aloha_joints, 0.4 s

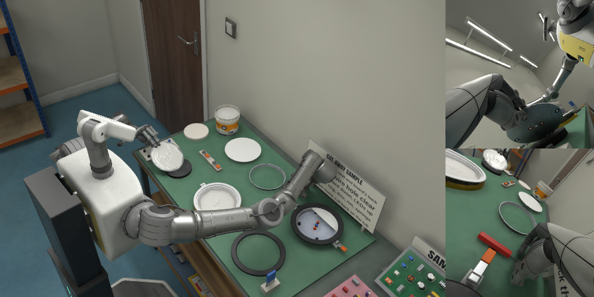R joints 64 33 -36 46 90 -81 -67, 783 -233 24, 0 0 -100, 14 99 0, 9, tips 17 33 122, 19 69 124, 7 47 80, -11 44 72. L joints -2 50 10 91 159 -84 -85, 451 349 99, 18 -94 -29, -6 29 -96, 0, tips 17 -40 133, 25 -52 135, 7 -52 134, -11 -47 60. Torso joints 659. Base. Camera -291 -989 1402, 49 57 -66, 76 -65 0
[-0.043, 0.864, 0.181, 1.596, 2.773, -1.459, -1.488, 0.00, 0.017, -0.040, 0.133, 0.025, -0.052, 0.135, 0.007, -0.052, 0.134, -0.011, -0.047, 0.060, 1.121, 0.568, -0.637, 0.801, 1.577, -1.414, -1.176, 0.09, 0.017, 0.033, 0.122, 0.019, 0.069, 0.124, 0.007, 0.047, 0.080, -0.011, 0.044, 0.072, 0.659, 0.000, 0.000, 0.000]

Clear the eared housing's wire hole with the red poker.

[-0.043, 0.864, 0.181, 1.596, 2.773, -1.460, -1.488, 0.00, 0.015, -0.085, 0.106, 0.018, -0.030, 0.122, 0.004, -0.035, 0.123, -0.011, -0.047, 0.060, 1.115, 0.560, -0.637, 0.788, 1.572, -1.404, -1.189, 0.08, 0.017, 0.034, 0.122, 0.018, 0.069, 0.124, 0.007, 0.047, 0.081, -0.011, 0.044, 0.072, 0.659, 0.000, 0.000, 0.000]
